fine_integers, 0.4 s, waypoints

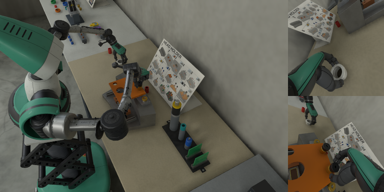R 511 48 227, 1 -1 -100, 64 77 0, 38, tips 15 21 124, 24 73 125, 6 73 125, -10 41 63, -21 39 58. L 484 501 36, 0 0 -100, -65 76 0, 50, tips 16 -15 124, 25 -79 126, 7 -80 125, -10 -43 56, -22 -42 51. Base. Camera 277 -881 1168, 18 65 -74, 96 -28 -1
51063,4826,22694,10648,29365,-132,3762,1494,2085,12425,2358,7347,12536,649,7346,12521,-992,4118,6332,-2126,3880,5758,48404,50069,3619,-10804,29453,-11,4972,1604,-1497,12433,2455,-7919,12553,665,-8018,12503,-983,-4348,5556,-2206,-4167,5092,0,0,0

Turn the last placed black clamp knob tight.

51385,4801,22580,-2256,31233,-114,3700,1469,2075,12425,2357,7249,12536,654,7251,12521,-993,4039,6647,-2088,3945,5957,48430,50101,3614,-10811,29450,-12,3485,1920,-5003,11429,2224,-6022,12230,626,-6216,12005,-993,-4373,5540,-2171,-4168,5091,-2,-11,-4
